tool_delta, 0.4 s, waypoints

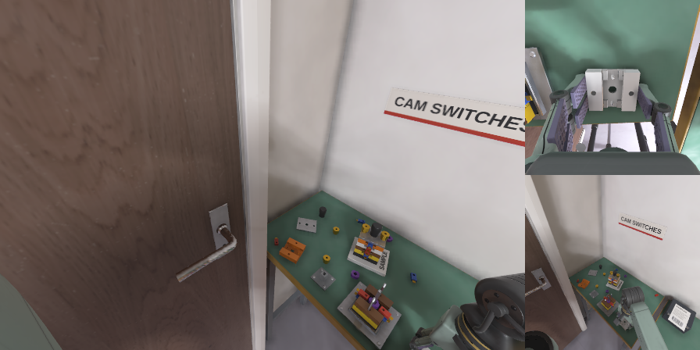R 329 528 136, 0 100 0, 58 1 -81, 63. Base. Camera 548, 0 55 84, 100 0 0

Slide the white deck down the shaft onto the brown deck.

R500475442500500547494 B500500500
